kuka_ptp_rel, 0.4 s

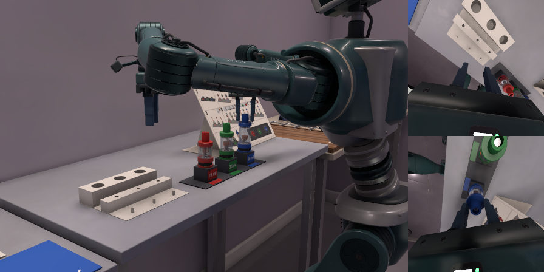R joints 91 35 -81 111 -86 98 136, 406 -107 163, 0 0 -100, 86 50 0, 36. L joints 108 66 -92 107 -79 101 -108, 420 320 216, 0 0 -100, 50 -87 0, 36. Torso joints 404. Base. Camera -305 1053 406, 59 -78 -22, -79 -61 0

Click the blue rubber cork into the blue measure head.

R: PTP_REL {A1 2.79, A2 -0.02, A3 2.17, A4 -0.92, A5 3.38, A6 2.79, A7 -0.26}
